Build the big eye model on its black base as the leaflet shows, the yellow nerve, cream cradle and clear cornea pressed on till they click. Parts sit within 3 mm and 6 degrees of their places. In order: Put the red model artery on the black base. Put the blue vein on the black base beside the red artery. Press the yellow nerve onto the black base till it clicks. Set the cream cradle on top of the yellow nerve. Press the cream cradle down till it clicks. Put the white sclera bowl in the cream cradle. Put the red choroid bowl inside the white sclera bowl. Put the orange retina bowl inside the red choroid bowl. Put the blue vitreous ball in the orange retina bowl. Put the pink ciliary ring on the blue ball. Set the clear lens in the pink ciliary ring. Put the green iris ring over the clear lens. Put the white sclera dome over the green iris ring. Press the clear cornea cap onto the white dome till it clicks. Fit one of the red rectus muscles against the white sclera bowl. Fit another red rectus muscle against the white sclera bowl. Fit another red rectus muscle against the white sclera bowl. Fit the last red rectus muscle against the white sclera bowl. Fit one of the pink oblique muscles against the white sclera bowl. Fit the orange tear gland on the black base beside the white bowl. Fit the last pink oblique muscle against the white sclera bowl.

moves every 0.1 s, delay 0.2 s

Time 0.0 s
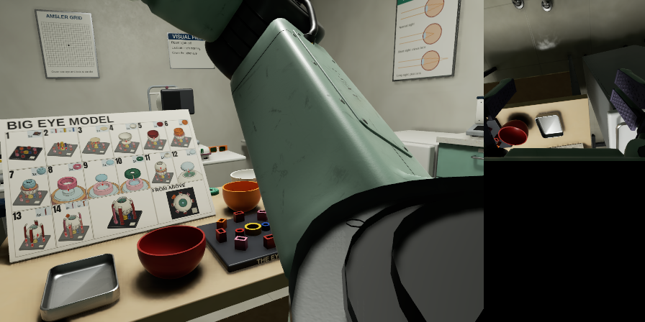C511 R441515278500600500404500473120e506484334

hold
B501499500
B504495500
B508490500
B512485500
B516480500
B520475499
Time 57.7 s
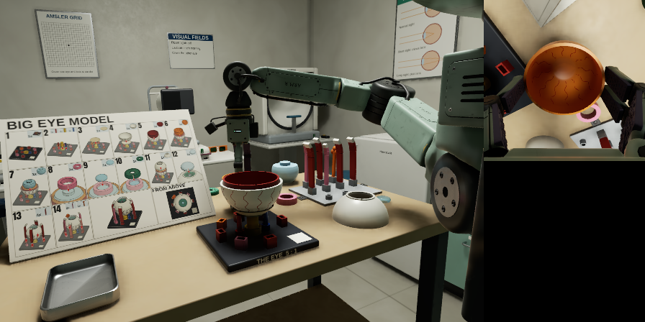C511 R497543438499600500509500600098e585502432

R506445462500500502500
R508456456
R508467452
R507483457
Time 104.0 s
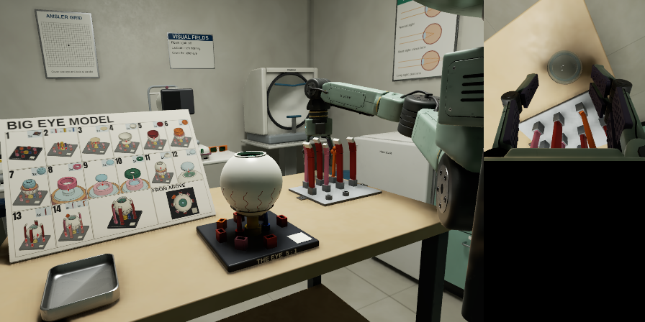C511 R564554508500600500600500491070e607514431

R501523502
R502527502
R501519501500500500481
R500510500
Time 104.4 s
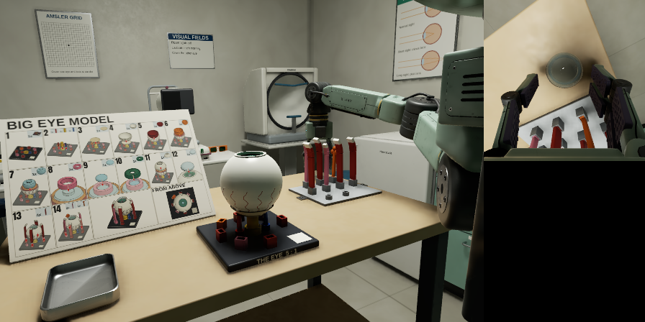C511 R564560509500600500600500491070e608517432

R500504500
hold
hold
hold
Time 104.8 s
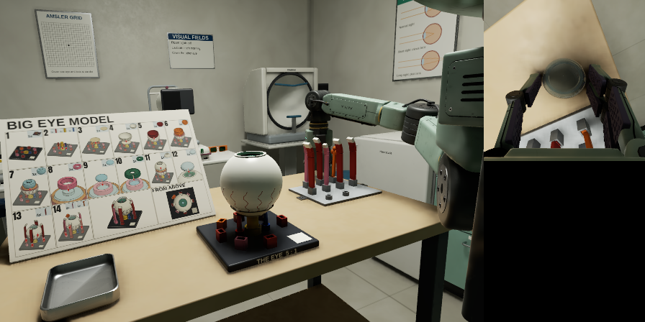C511 R564564509500600500600500491058e609518432

hold
R500500500500500500491
R500499500
R499492500
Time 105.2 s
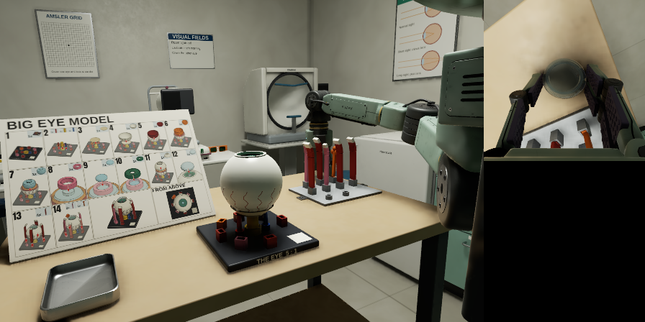C511 R564564509500600500600500491057e609518432

R497484499
R494477496
R490474493
R481464488500499500500
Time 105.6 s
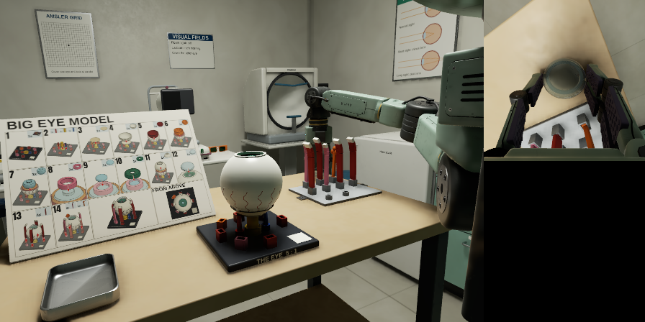C511 R563558508500600500600500491057e607516432

R471455482500498500500
R463449475500498500500
R461449471
R463456469500499500500
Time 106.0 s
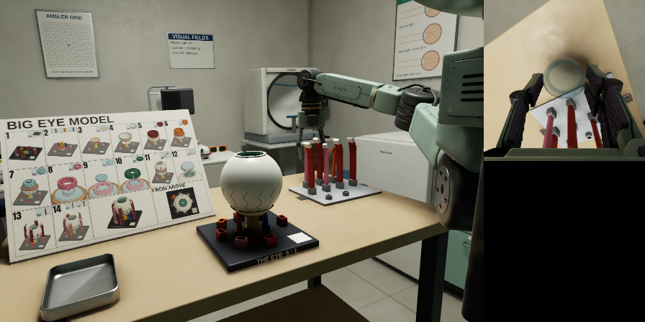C511 R553542502500600501600500493057e602507431

R467463468
R477475473e493491498
R485485478499501500500e498496498
R489491478499502500500
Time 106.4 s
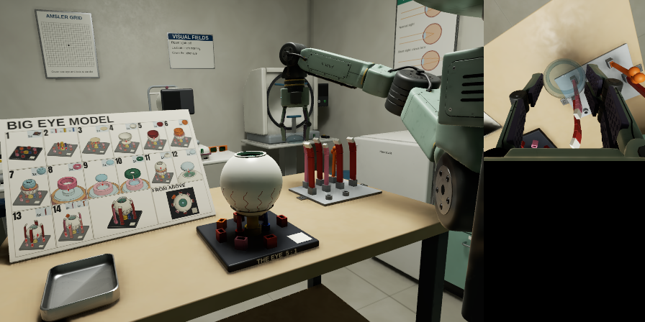C511 R539526490500600502600500494057e597499429

R489491473499502500500
R485491460499503500500
R481493447498505500500
R480495437498507501500
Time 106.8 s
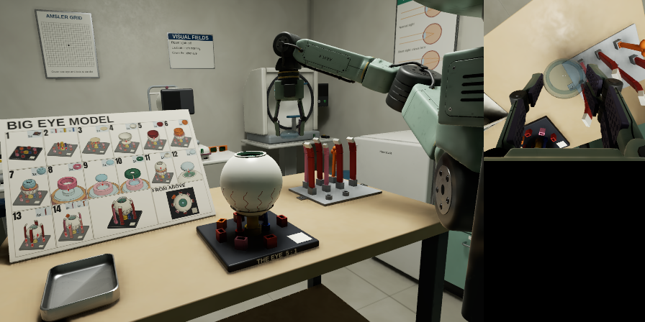C511 R533522479500600501600500490057e599497428

R480496433497508501500
R480495432496508501500
R479493431495507500500
R479491432495507501500
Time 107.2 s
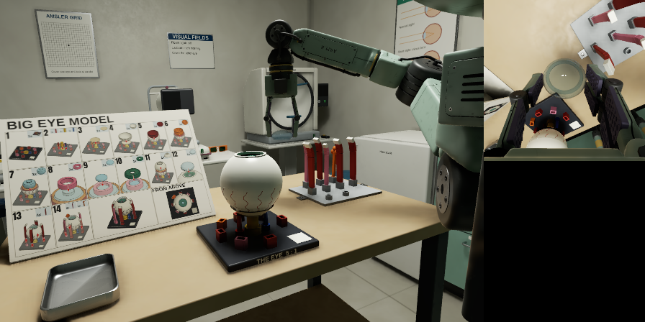C511 R524520452499600499598500480057e603494426

R478490432496507501500e490488496
R477488431497507501500
R477488432497506500500
R478491437499504500500e475491499
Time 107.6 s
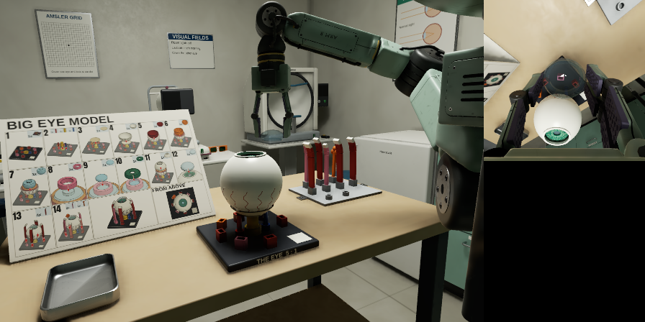C511 R514516425498600495596500470057e599488423

R480496445501503500500e471496502
R484502460502502499500e474501503
R489506471503501499500e477504504
R492508480e483505504
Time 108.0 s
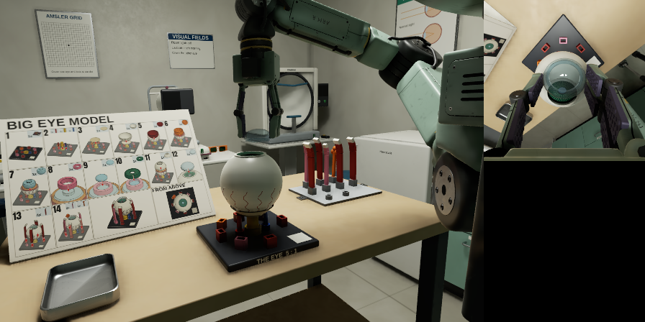C511 R506514403499600497594500466057e589484423

R494508486502500500500e489500500
R496505492
R498502496501500500500
hold
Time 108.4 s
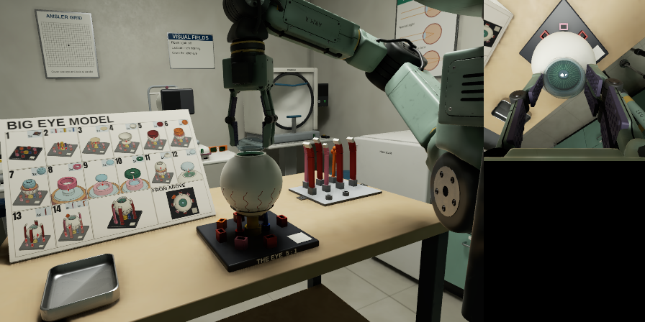C511 R503517396500600500594500465057e584485424

R500500500
hold
R500503501
R500506501
R500508501
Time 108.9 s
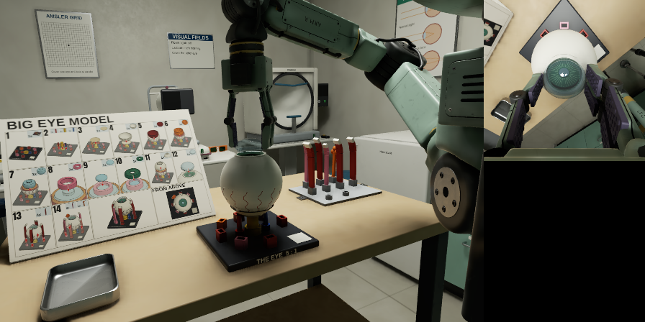C511 R503518397500600500594500465057e584485424

R500507500
R500507500
R500508500
hold
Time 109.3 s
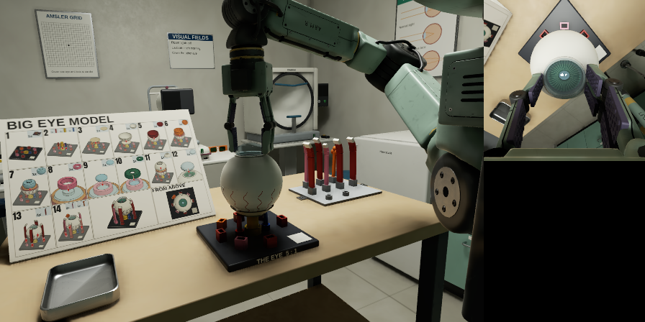C511 R503520397500600500594501465057e584486424

hold
R500504500
R500501500
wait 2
R500500500
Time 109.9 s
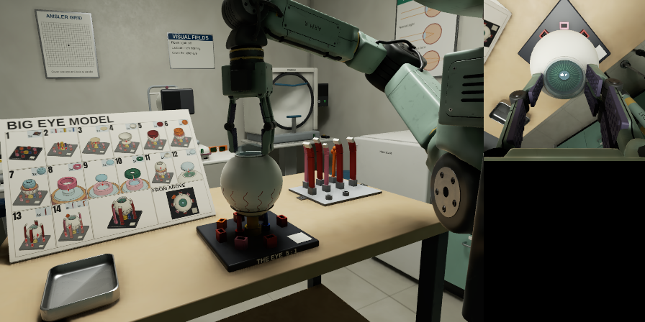C511 R503520397500600500594500465057e584486424

hold
hold
hold
R500500500500500500511
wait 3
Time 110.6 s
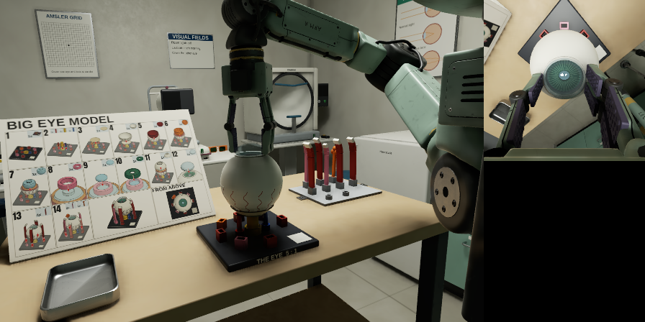C511 R503520397500600500594500465061e584486424

hold
hold
R500490500
R500481501
R502478503499501500500
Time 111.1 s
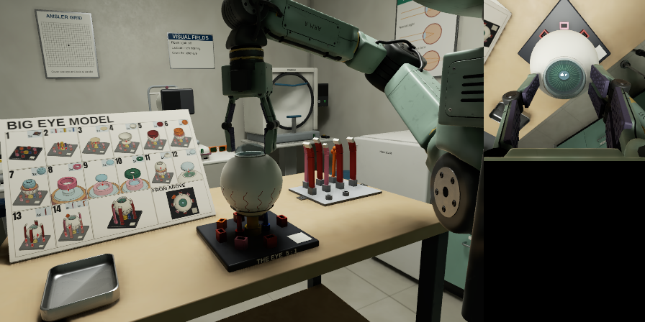C511 R503519397500600500594500465068e584485424

R506485506498502500500
R515490515497504501500
R524494524496507502464
R535498536496510502500e540518506
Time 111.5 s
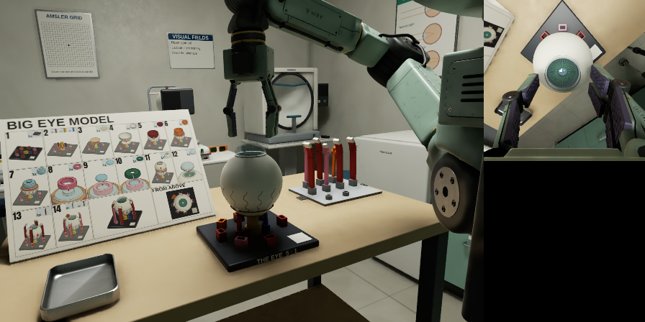C511 R507512401499600497592500462068e587484423

R542501545496512502500e547523505
R546503550496513502500e549523501
R548503551496514501500e549519495
R549504552496514501500e550509486
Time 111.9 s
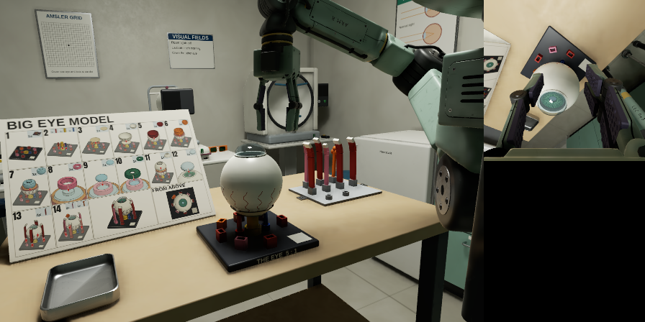C511 R525512418494599492584501446043e605492424

R548504552497514502500e545507484
R548504552497514502500e540500480
R547505552498513502500e533500481
R547505552498513502500
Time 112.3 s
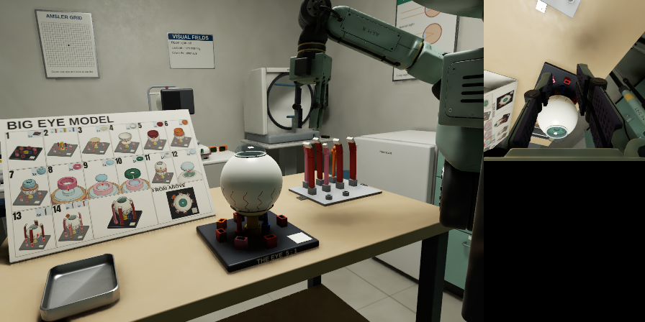C511 R545514439489599488572500431032e624496417

R547506552498513502500
R547507552498514502500e516500488
R548508552498514503500e513498489
R543508546499512503500
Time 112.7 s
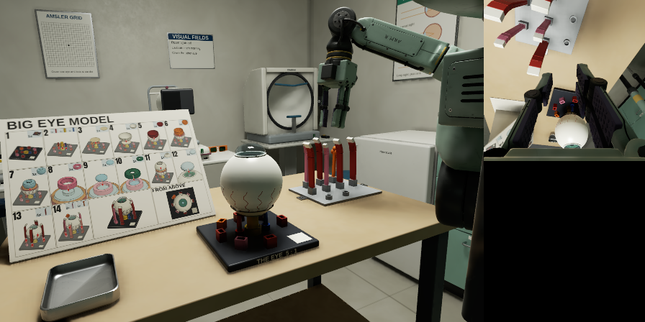C511 R566516459482597487558499418032e633498412

R538510541499511502500
R528511531500508501500
R519510521500506501500
R513509515500504500500
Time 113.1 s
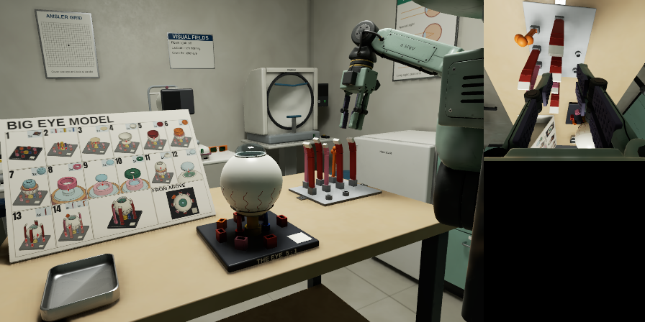C511 R581520474477596488546500411032e636500411

R511508512500503500500
R506505507
R502502502501501500500
hold
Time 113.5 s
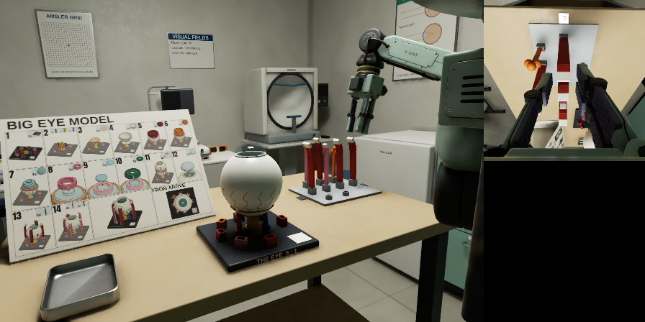C511 R585523477476596488543500410032e636501411

hold
R500512500
R500526500e509503495
R500539501e512508493
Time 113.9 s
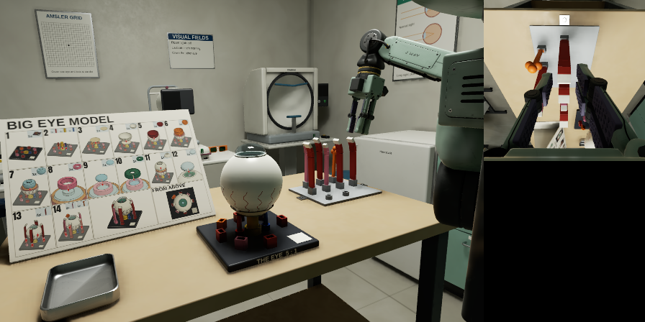C511 R585524477476596489543500409032e637502411

R500545500
R500547500
R501543500
R501533500
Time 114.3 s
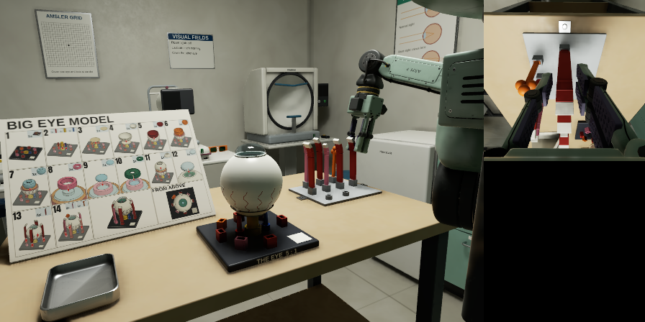C511 R585544477476596489543500410032e642508409

R500521500500501500483
R500509500
R500503500500500500500
R500500500
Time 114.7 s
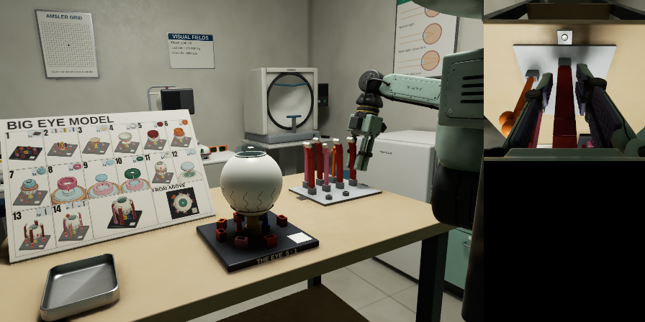C511 R585551477476596489542500409025e644512408

hold
hold
R500498500500500500492
R500488500
R500478499
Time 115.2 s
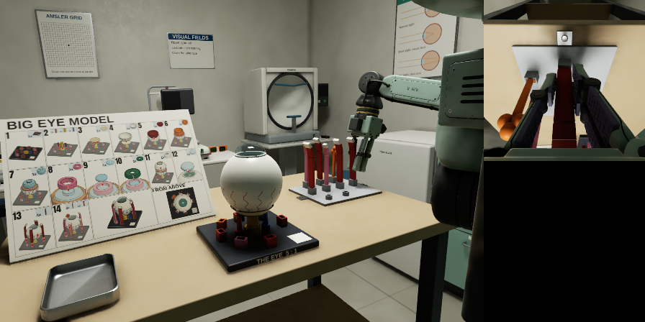C511 R585551477476596489542500409021e644512408

R500475497500498500500
R500478494500496500500
R499481485500492500500
R497481475500486500500
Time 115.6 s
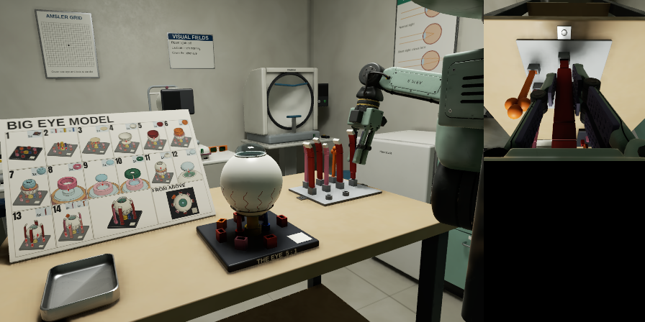C511 R585543477476596488544500410021e642508408

R491482462500476500500
R480483453499467500500e500484493
R463488453499461500500e489485504
R448493458499459500500
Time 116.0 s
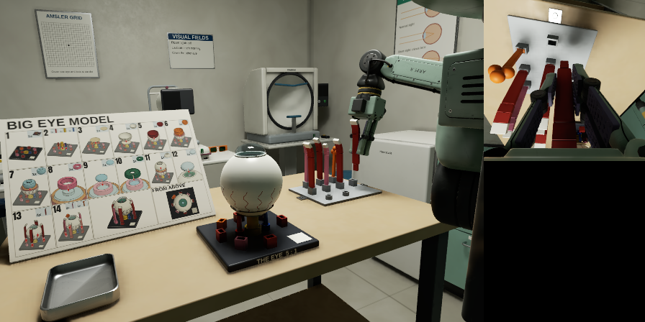C511 R582536465480597484565501424021e644504405

R438499466498459500500
R435501470498461500500
R432502472499461500500
R434503472500463500500
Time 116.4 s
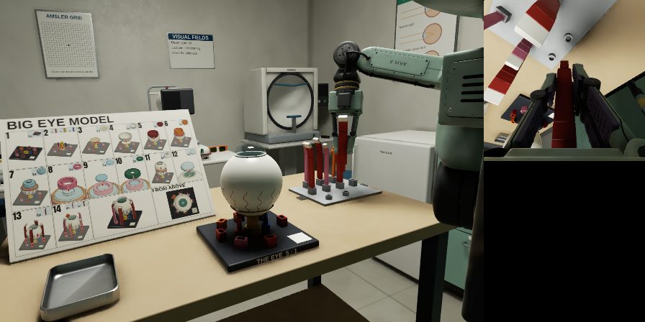C511 R560533450492596474596500471021e631501416

R434503472500463501500e441491523
R436504472499465501500e439488517
R435504470499465501500
R434505469500465501500
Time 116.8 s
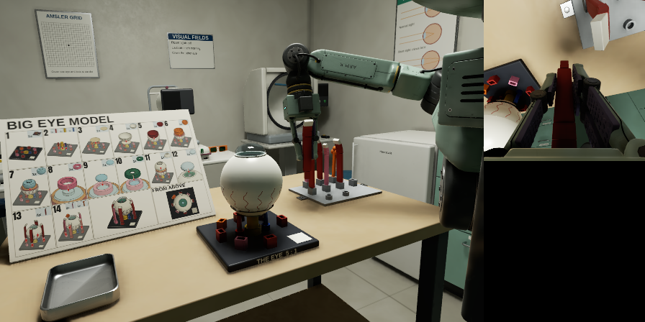C511 R533534439507596473597499523021e607498427

R437505469500465501500
R438505467500464500500
R440506464500464500500
R443506460500463500500e432494485
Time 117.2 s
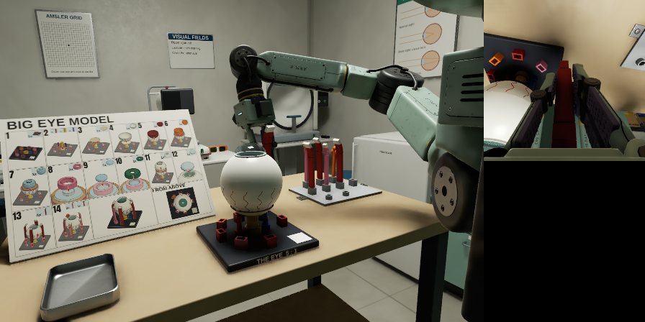C511 R503537426521596480569500573021e577499431

R450506452500459500500e438493480
R460506447500457499500e445496478
R475508443500456498500e455499480
R490509446500459497500e470498484
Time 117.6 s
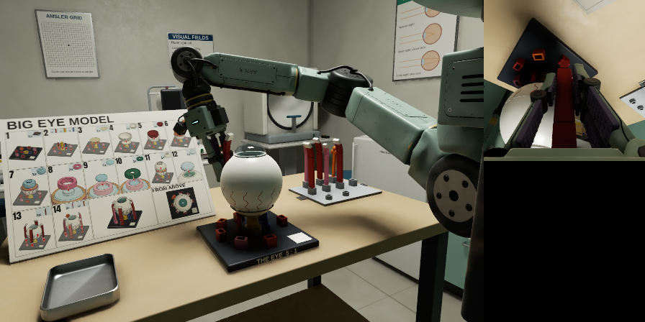C511 R481539407530595495518500598021e550498425

R504508459500467497500e483498490
R512507474500475497500e495498496
R514506486500483498500
R513505492500487498500
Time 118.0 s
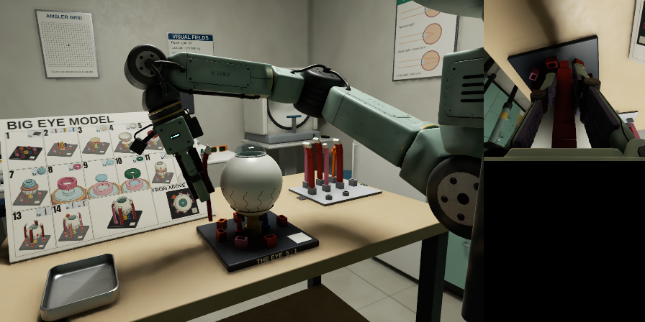C511 R479542391533594510473499596021e541497420

R507503496500493498500
R503501499
hold
hold
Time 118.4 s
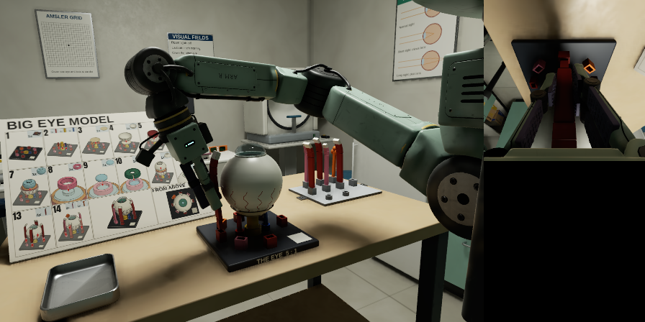C511 R483544387533593516458500591021e542497420

R500501500
R500504500
R500506500500499501500
R500506500
